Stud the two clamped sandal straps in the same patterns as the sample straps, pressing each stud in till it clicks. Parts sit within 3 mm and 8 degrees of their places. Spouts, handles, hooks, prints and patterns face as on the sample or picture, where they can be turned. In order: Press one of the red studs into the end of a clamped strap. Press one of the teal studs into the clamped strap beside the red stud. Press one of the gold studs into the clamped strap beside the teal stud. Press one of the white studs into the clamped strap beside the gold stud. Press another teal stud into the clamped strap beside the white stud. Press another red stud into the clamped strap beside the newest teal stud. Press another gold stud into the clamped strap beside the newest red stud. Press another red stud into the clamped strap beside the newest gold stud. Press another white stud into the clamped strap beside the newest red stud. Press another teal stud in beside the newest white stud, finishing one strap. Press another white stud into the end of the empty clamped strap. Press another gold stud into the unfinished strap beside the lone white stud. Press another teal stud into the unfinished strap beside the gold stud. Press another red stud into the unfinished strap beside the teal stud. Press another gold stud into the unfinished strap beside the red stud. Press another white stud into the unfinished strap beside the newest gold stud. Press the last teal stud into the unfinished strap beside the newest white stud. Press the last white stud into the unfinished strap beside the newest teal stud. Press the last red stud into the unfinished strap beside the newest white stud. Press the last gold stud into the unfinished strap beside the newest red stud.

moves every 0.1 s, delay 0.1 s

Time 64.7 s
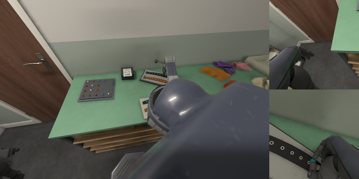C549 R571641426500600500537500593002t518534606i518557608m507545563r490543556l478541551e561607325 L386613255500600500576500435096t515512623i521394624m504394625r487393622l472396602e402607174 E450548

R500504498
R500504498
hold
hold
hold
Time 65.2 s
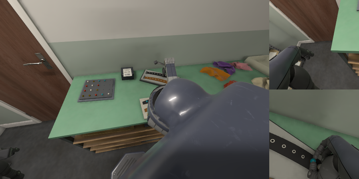C549 R571643425500600500537500593002t518534606i518557608m507545563r490543556l478541551e560608324 L386613255500600500576500435096t515512623i521394624m504394625r487393622l472396602e402607174 E450548

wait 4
R500500498t500512494i502488493m500500501r500500501l500500501
R500501498t501519489i504482488
R500502499t502521487i504480486
R501503498t503522486r500500499l500500499
R500504498m500500499
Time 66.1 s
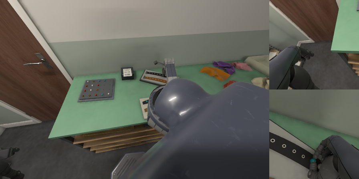C549 R571643426500600501537499593002t517534606i519557608m507545564r490543556l478541551e560608324 L386613255500600500576500435096t515512623i521394624m504394625r487393622l472396602e402607174 E450548

R500507499
R500509499
R500512498
R500514499
R500516499
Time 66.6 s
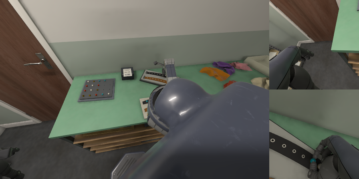C549 R571644427500600502537498593002t517534606i519557608m507545563r490543556l478541551e560609325 L386613256500600500576500435096t515512623i521394624m504394625r487393622l472396602e402607175 E450548

R500517498
hold
hold
R501518498
R501519498
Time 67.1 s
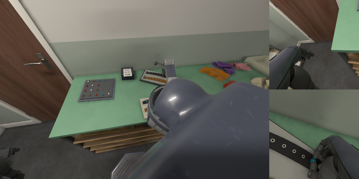C549 R571644427500600502537498593002t517534606i519558607m507545563r490543556l478541551e560609325 L386613256501600500576500435096t515512623i521394624m504394625r487393622l472396602e402607175 E450548

R500521498
R500522498
hold
hold
R500523498
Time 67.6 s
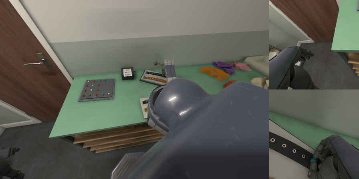C549 R572644427500600503537497593002t517534605i519558607m507545563r490543556l478541551e560609326 L386613256501600500576500435096t515512623i521394624m504394625r487393622l472396602e402607176 E450548

R500524498
R500525499
R500526499
hold
hold
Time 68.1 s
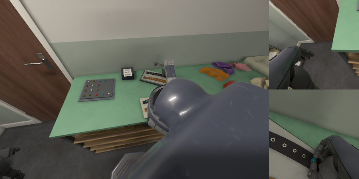C549 R572644428501600503537497593002t517534605i519558606m507545563r490543556l478541551e560609326 L386613256501600500576500435096t515512623i521394624m504394625r487393622l472396602e402607177 E450548

R500517499t502517492i502483492
R500509499t501506498i501494498
R500504499t500499500i500501500
R500497499t500498500i500502500
R500489499t500498500
R499478498
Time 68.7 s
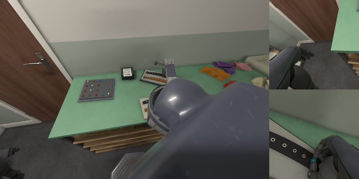C549 R571642425500600500537500593004t517533605i520559607m507545563r490543556l478541551e560608324 L386613255500600500576500435096t515512623i521394624m504394625r487393622l472396602e402606174 E450548

R495466497500498500500i499502500m500499504r500500503l500500502e507490504
R489459496500495500500t500500501i499502501m500499506r500499504l500499503e508488506
R476463493500494500500i499502501m500500506r500498507l501498506e502493505
R462473491500494500500t500499501i499501501m500500506
R453486489500493500500m500500505r500501503l500500503
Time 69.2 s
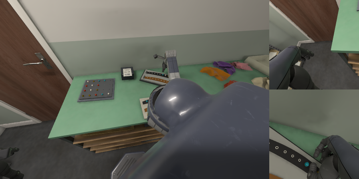C549 R560624423500600500530500596006t517532606i518562608m507544570r490541563l478539557e561605327 L386613255500600500576500435096t515512623i521394624m504394625r487393622l472396602e401606174 E450548

R450495488500493500500m500500504r500500502l500500502
R449499488499493500500r500500502
R450500487499493500500e489506502
R450499487500492501500r500499501l501500501e489505502
R450499488500492501500r500499501e487504503
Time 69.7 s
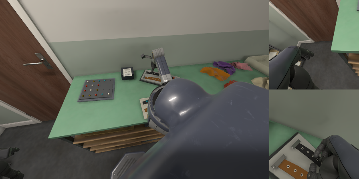C549 R532623417500600500516500599007t517531606i518562608m507544574r490541565l478539559e555609327 L386613255500600500576500435096t515512623i521394624m504394625r487393622l472396602e402606174 E450548

R450499488500492500500e485503505
R449500488500492500500e485502506
R450500488500492500500
R450499488500492500500
R450499488500492501500
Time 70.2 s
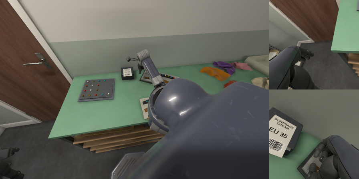C549 R504623411501600500500500600007t517531606i518562608m507544574r490540566l479539559e546610330 L386613255500600500576500435096t515512623i521394624m504394625r487393622l472396602e402607174 E450548

R450499488500491501500
R450499488500491500500
R450499488500492500500e481493511
R450500487500492500500
R450500488500492500500
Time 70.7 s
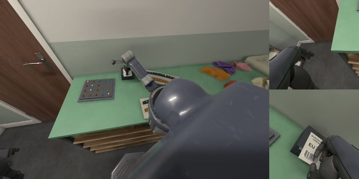C549 R475624404501600500484500599007t517531606i518562608m507544574r490540566l479539559e535608335 L386613255500600500576500435096t515512623i521394624m504394625r487393622l472396602e402607174 E450548

R450499488500493501500
R450499488500493501500
R450499488500493500500
R450499488500493500500e472487508
R451499488501493501500e471486507
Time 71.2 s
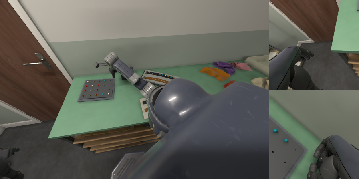C549 R447623398501600500471501596007t517531606i518562608m507544574r490540566l479539559e519603340 L386613255500600500576500435096t515512623i521394624m504394625r487393622l472396602e402607174 E450548

R451500488500493501500
R452507488500494501500
R456515489501495500500
R468527492
R480534495500499501500
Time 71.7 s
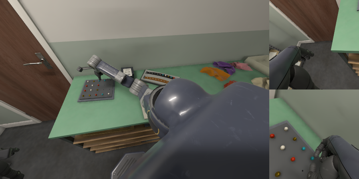C549 R422630393501600500461500592007t517531606i518562608m507544574r490540566l479539559e503599339 L387613255500600500576500435096t515512623i521394624m504394625r487393622l472396602e403607174 E450548

R492531497
R499521499
R501510499
R501503499
hold
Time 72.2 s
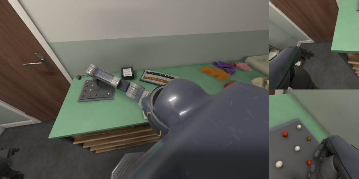C549 R419641392500600500461500592007t517531606i518562608m507544574r490540566l479539559e502602336 L386613255500600500576500435096t515512623i521394624m504394625r487393622l472396602e402607174 E450548

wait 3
R502499500
hold
hold
R501499500
hold
hold
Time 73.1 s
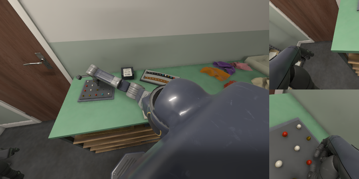C549 R420641392500600500461500592007t517531606i518562608m507544574r490540566l479539559e502602337 L386613255500600500576500435096t515512623i521394624m504394625r487393622l472396602e402607174 E450548

R500504499
R500509499
R501510499e500500500
R501508500t500504500i500496500
R501505500t500505500i500495500
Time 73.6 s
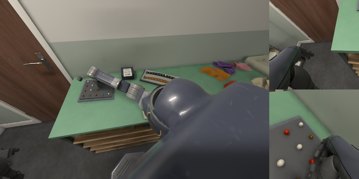C549 R420645392500600500461500592005t517532606i518561608m507544574r490540566l479539559e502603336 L386613255500600500576500435096t515512623i521394624m504394625r487393622l472396602e402607174 E450548

R501503499i500495500
Ri501495500
Rt500499499i500498499
Rt501502497i501496497m500500498r500500498l500500499
Rt501506496i501495496m500500497r500500497l500500497
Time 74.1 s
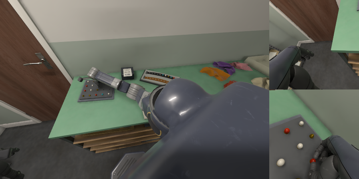C549 R420646392500600500461500592002t517533606i518557608m507544573r490540566l479539559e502603336 L386613255500600500576500435096t515512623i521394624m504394625r487393622l472396602e402607174 E450548

Rm500500497
Rt501507497i501493497m500500497r500500497l501500497
R500498499m500500497r500500497
R500490499m500500497r500500497l501501498
R502480500t501506497i501494497m500500497r500500497l500500498
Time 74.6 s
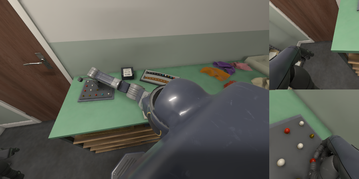C549 R419643392500600500461500592001t518534606i518557608m507544568r491540560l479540554e502603336 L386613255500600500576500435096t515512623i521394624m504394625r487393622l472396602e402607174 E450548

R505466501500503500500t501504498i501496498m500500497l500500498
R511457502500505500500t500504498m500500497r499501498l500501498
R524459505500506500500m500501498
R538468508500507500500l500501499e521496509
R547482511500507500500t500505498r500501499e528503506
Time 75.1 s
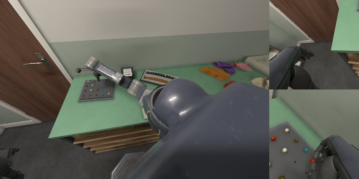C549 R430625395500600500470500595002t518534606i519557608m507545564r490541558l479541552e508599340 L387613255500600500576500435096t515512623i521394624m504394625r487393622l472396602e403607174 E450548

R551494512500507500500i501495497m500500499l500501499e531509502
R553500512499508499500t501506497i501494497r500501499
R553500512500508499500t501507497r500501499
R552500512500508500500i501493497r500501499
R553499512500509500500m500500499r500501499
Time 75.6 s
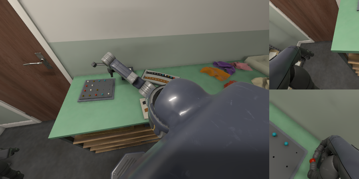C549 R461623402500600500486500599002t518534606i519557608m507545563r490542556l478542551e525605339 L386613255500600500576500435096t515512623i521394624m504394625r487393622l472396602e402607174 E450548

R553499513500509500500e526505494
R552500512500509500500e526504494
R552500512500509499500
R552500512500508499500
R552499512500508500500
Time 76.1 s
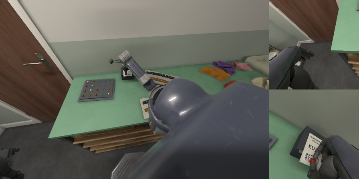C549 R490624410500600500503500600002t518534607i519557609m507545562r490543556l478542551e538609334 L386613255500600500576500435096t515512623i521394624m504394625r487393622l472396602e402607174 E450548

R553499512500509500500
R553499512500509500500e519499495
R552499512500509500500e519497495
R552499512500509499500
R552499512500508499500
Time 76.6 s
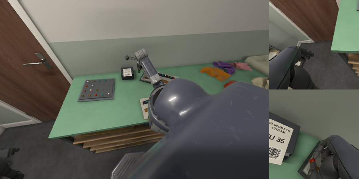C549 R520624417500600500520500598002t518534607i519557609m507545562r490543556l478542551e548609331 L386613255500600500576500435096t515512623i521394624m504394625r487393622l472396602e402607174 E450548

R552499511500508500500
R553499511500508500500
R552499512501507500500e516492499
R552499512501507500500t501508496i502492495
R552502511500506499500
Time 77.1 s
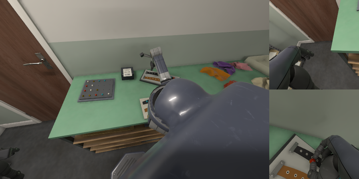C549 R549624424500600500534500594002t518534607i520557609m507545562r490543556l478542551e557605329 L386613255500600500576500435096t515512623i521394624m504394625r487393622l472396602e402607174 E450548

R549508511500505499500i501492495
R539521509501504500500
R528531505
R515530502
R505521500
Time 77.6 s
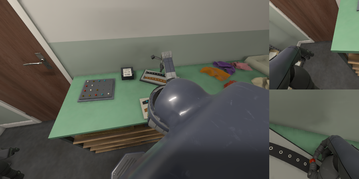C549 R565636428500600500538501593002t518534607i518557608m507545562r490543556l478542551e559605328 L386613255500600500576500435096t515512623i521394624m504394625r487393622l472396602e402607174 E450548

R500510499
Rt500506497i501494496
Rt500504498i501496497
Ri501496498m500500502r500500501l500499501
hold
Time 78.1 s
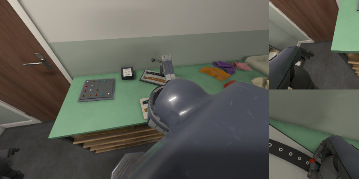C549 R565639428500600500538500593002t518534607i519557608m507545563r490543556l478542551e558606327 L386613255500600500576500435096t515512623i521394624m504394625r487393622l472396602e402607174 E450548

Rm500500502r500500502
R499499498m500500502l501500501
hold
hold
R500498498
hold
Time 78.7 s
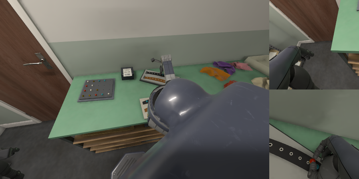C549 R565639428500600500538500593002t518534607i519557608m507545566r490543558l479541553e558607327 L386613255500600500576500435096t515512623i521394624m504394625r487393622l472396602e402607174 E450548

hold
R501503500
R501506501
R501506500
R500505499
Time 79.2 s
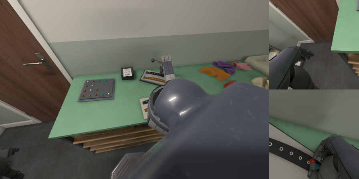C549 R565640428500600500538500593002t518534607i519557608m507545566r490543558l479541553e558607327 L386613255500600500576500435096t515512623i521394624m504394625r487393622l472396602e402607174 E450548

R500505499
R500503499
R500501499
hold
hold
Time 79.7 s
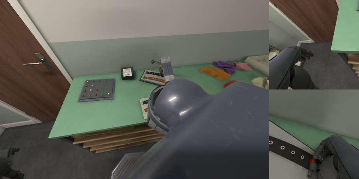C549 R565643428500600500538500593002t518534607i519557608m507545566r490543558l479541553e558608327 L386613255500600500576500435096t515512623i521394624m504394625r487393622l472396602e402607174 E450548

R500500499t501507497i501494497r500499501l500500501
R500501499t501510495i501491494r500499500
R501501499t502511495i502490494m500500499r500500499l500500499
R501502498m500500498r499501498
Rt502514493i503488493l500501498
R500504499t502516491i502486491m500500498r500501498e503499500
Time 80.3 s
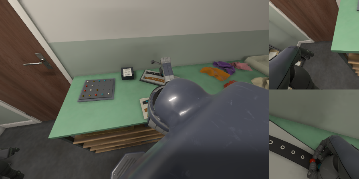C549 R565643428500600500538500593002t518534607i519557608m507545564r490542557l478541552e558608327 L386613255500600500576500435096t515512623i521394624m504394625r487393622l472396602e402607174 E450548

R500505499t502518490i504484490
R500506499t502520488i504482488
R500508499t503522486i505480486
R500510499t503523485i505480485
R500512499t503523486
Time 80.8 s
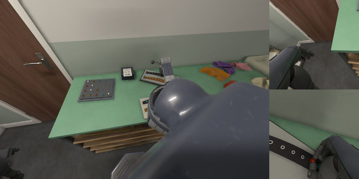C549 R565643429500600501538499593002t518534606i518557608m507545563r490543556l478542551e558607327 L386613256500600500576500435096t515512623i521394624m504394625r487393622l472396602e402607175 E450548

R500514499
R500516499
R501518499
R501520499
R501522499
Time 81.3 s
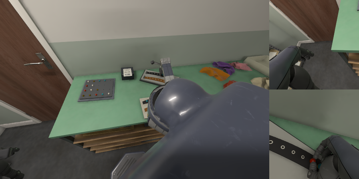C549 R565643430500600502537498593002t518534606i519557607m507545563r490543556l478542551e558608328 L386613256501600500576500435096t515512623i521394624m504394625r487393622l472396602e402607176 E450548

hold
R500522499
hold
hold
R500523499
R500524499
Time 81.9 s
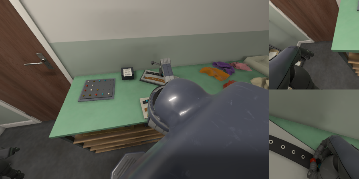C549 R565644430500600503537497593002t518534605i519557607m507545563r490543556l478542551e558608328 L386613256500600500576500435096t515512623i521394624m504394625r487393622l472396602e402607176 E450548

R501525499
R501526499
Ri505479488
hold
hold
R500517499t501512494i502489495
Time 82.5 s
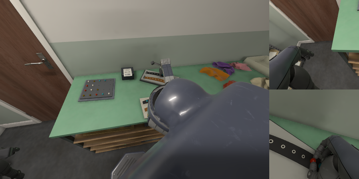C549 R566644430500600503537497593002t518534606i519557606m507545563r490543556l478542551e558608328 L386613256500600500576500435096t515512623i521394624m504394625r487393622l472396602e402607177 E450548

R500510499t500501500i500499500
R500504499t500498500i500501500
R500497499t500497501i500502500
R500488499t500497501
R499479499500499500500t500499500
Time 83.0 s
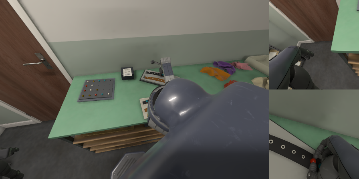C549 R565641428500600500537500593006t518531606i519559606m507545563r490543556l478542551e558607326 L386613255500600500576500435096t515512623i521394624m504394625r487393622l472396602e401606174 E450548

R496467497500497500500t500501500i499503501m500499505r500500503l500500502
R490459495500496500500t500501500m500499506r500500504l501498505
R477463491500495500500m500500506r500499504l501497504e503493503
R464473486500493500500i500501501m499500506r500497506l500498504e500499501
R457485483500493500500m499500505r500497504l500500503
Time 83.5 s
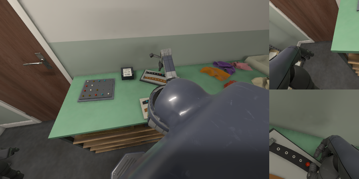C549 R553624424500600500528500596006t518532606i518562608m506544572r490541563l478539557e559604328 L386613255500600500576500435096t515512623i521394624m504394625r487393622l472396602e402606174 E450548

R453495482499493500500r500498503l500500503
R451499483499493500500r500500502
R451500482500493501500m500500501
R452499482500492501500e490507499
R453499482500492500500e490504501
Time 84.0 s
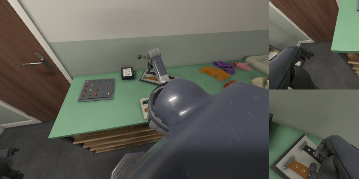C549 R528623415500600500516500599006t518532606i518562608m506543574r490540565l478539559e553610327 L386613255500600500576500435096t515512623i521394624m504394625r487393622l472396602e402606174 E450548

R452500482500492500500l501500501e487504502
R452500482500492500500e486504504
R452499483500492500500e485503505
R452499482499492501500e484501506
R452499482499492501500e483500506
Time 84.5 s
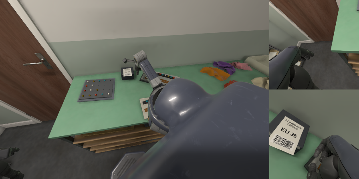C549 R498623405500600500499500600006t518532606i518562608m506543574r490540566l479539560e546612329 L386613255500600500576500435096t515512623i521394624m504394625r487393622l472396602e402607174 E450548

R452500482500491500500e483499507
R452500482500491500500
R452499483500492500500
R452499483500492500500
R452499483500492501500
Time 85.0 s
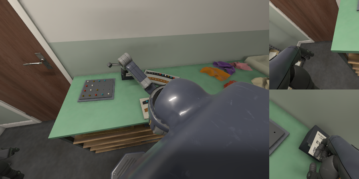C549 R471623396501600500482500598006t518532606i518562608m506543574r490540566l479539560e535611333 L386613255500600500576500435096t515512623i521394624m504394625r487393622l472396602e402607174 E450548

R453499482500493501500e478493509
R453499482500493500500
R453499483500493500500
R452500483500493501500
R452499482500493501500
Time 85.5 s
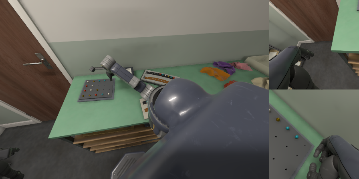C549 R447623387500600500471501596006t518532606i518562608m506543574r490540566l479539560e521607337 L386613255500600500576500435096t515512623i521394624m504394625r487393622l472396602e402607174 E450548

R453501482500493500500e471489505
R455507483501494500500e472490502
R458516485501495501500
R469527489500497501500
R482535492
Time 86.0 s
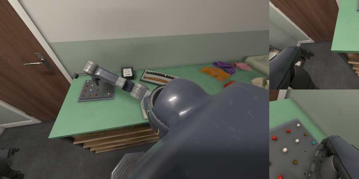C549 R423631379501600500461500592006t518532606i518562608m506543574r490540566l479539560e506604337 L386613255500600500576500435096t515512623i521394624m504394625r487393622l472396602e402607174 E450548

R493530496
R499520499
R501510500
R501503499
hold
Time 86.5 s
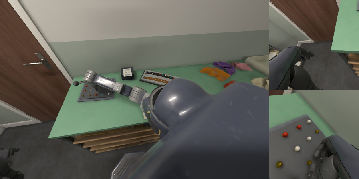C549 R421641378500600500461500592006t518532606i518562608m506543574r490540566l479539560e506608334 L386613255500600500576500435096t515512623i521394624m504394625r487393622l472396602e402607174 E450548

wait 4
R502499500
hold
R501500500
hold
hold
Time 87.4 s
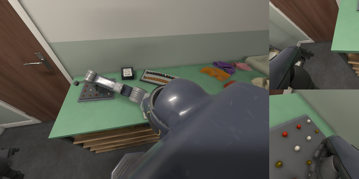C549 R421641378500600500461500592006t518532606i518562608m506543574r490540566l479539560e506608334 L386613255500600500576500435096t515512623i521394624m504394625r487393622l472396602e402607174 E450548

R501504500
R501508499
R501510499
R500508500t500504500i500495500
R500506500t500505500
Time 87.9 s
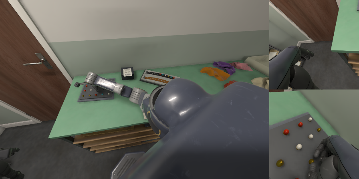C549 R421645378500600500461500592003t518534606i518560608m506543574r490540566l479539560e506609333 L386613255500600500576500435096t515512623i521394624m504394625r487393622l472396602e402607174 E450548

R501503499i501494500
Rt500498500i501494500
Rt500500499i500497498l500500499
Rt500503498i500497497m500500498r500500498l500500498
Rm500500497r500500497l500500497
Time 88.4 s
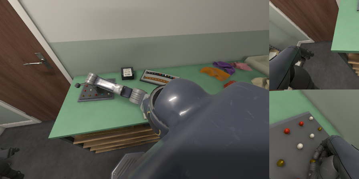C549 R421646378500600500461500592002t517533606i518557608m506543574r490540565l479539559e506609332 L386613255500600500576500435096t515512623i521394624m504394625r487393622l472396602e402607174 E450548

Rt501505498i501496498m500500497r500500497
Rt501506497i501495498m500500497r500500497l500500498
R501499500i501494498m500500497r500500497l500500498
R501491499t501507497m500500497r500500497l500501498e499494505
R501480500t501508496i501493497m500500497r500500497l501501498
